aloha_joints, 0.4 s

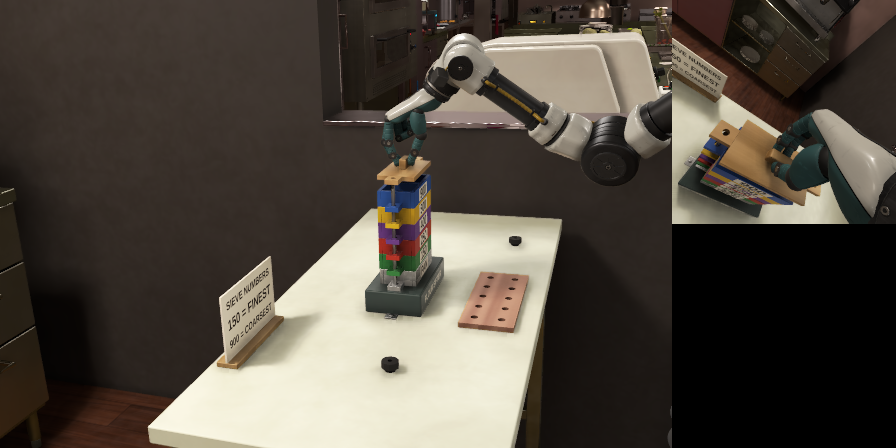R joints 37 30 90 22 -88 11, 575 -436 1044, 3 0 -100, 97 -24 3, 9, tips 16 34 124, 24 57 126, 6 58 125, -10 43 55, -22 42 50. Torso joints 394. Base. Camera 515 997 1375, 13 -94 -31, -99 -12 -5
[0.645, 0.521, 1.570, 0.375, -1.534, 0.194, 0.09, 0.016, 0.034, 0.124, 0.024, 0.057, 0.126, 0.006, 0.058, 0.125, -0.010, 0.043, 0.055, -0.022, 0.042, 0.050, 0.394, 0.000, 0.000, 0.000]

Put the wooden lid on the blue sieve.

[0.628, 0.519, 1.562, 0.373, -1.509, 0.193, 0.00, 0.020, 0.064, 0.111, 0.021, 0.041, 0.119, 0.005, 0.045, 0.118, -0.010, 0.042, 0.056, -0.021, 0.041, 0.051, 0.394, 0.000, 0.000, 0.000]
